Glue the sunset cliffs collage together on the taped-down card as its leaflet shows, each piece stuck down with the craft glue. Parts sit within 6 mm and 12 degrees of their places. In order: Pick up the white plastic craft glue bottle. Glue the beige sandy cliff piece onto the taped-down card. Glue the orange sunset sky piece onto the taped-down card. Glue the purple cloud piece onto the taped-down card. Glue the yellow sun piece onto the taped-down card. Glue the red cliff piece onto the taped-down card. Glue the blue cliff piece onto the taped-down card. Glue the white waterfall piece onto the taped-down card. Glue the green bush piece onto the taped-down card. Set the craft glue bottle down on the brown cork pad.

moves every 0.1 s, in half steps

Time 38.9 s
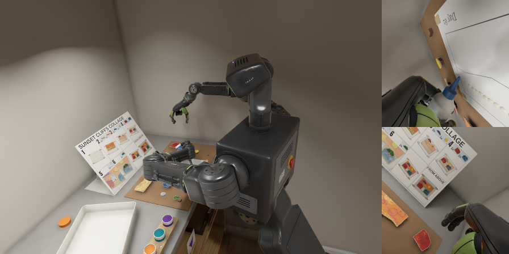C526 R479647570500600499402500519062t515508624i524585625m506585625r490540566l479539560e572600538 L477683536431542559430484430006t515467624i521445625m504448624r487446621l473439609e463629427

L542500482e508536492
L531508485e510534494
L517510490t502492498r501502499l500501500e509526496
L508508494e508516500
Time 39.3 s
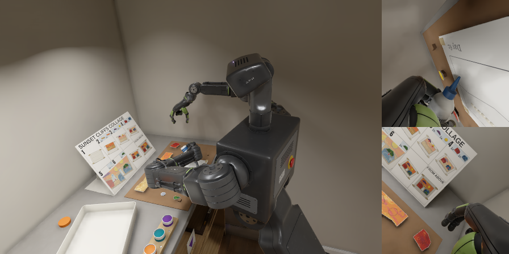C526 R479647570499600499402500519062t515508624i524585625m506585625r490540566l479539560e572600538 L483684534431542559431484430006t515467624i521445625m504448624r487446621l473439609e464636426

L501502494e504508499
L496498484e495512488
L491498471e487522476
L486498464e483518471
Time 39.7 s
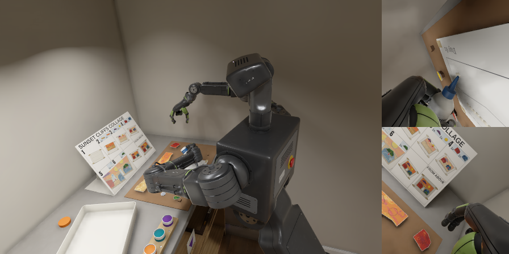C526 R479647570499600499402500519062t515508624i524585625m506585625r490540566l479539560e572600538 L483685531431542559431484430005t516467624i521445625m504448624r488447621l473439609e462639422

L486496464e480508472
L486498464
L486498464
L486498464
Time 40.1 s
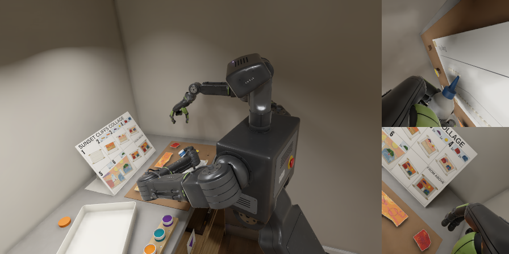C526 R479647570499600499402500519062t515508624i524585625m506585625r490540566l479539560e572600538 L480685524431542559430484430006t516467624i521445625m504448624r488447621l473439609e458640416

L486498464
L486498464
L486498464
L486498464t499493498r500501500l500502499
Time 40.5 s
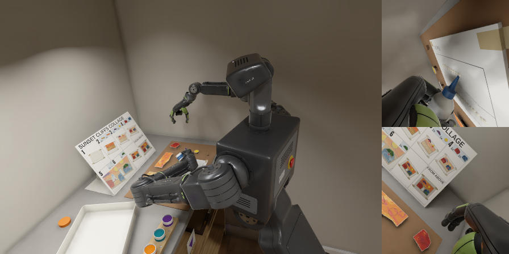C526 R479647570499600499402500519062t515508624i524585625m506585625r490540566l479539560e572600538 L477685516431543559430484430005t516467624i521445625m504448624r488447621l473439609e453641409

L486498464
L488498466
L491496469
L495490480t500494499i500504499l501500500
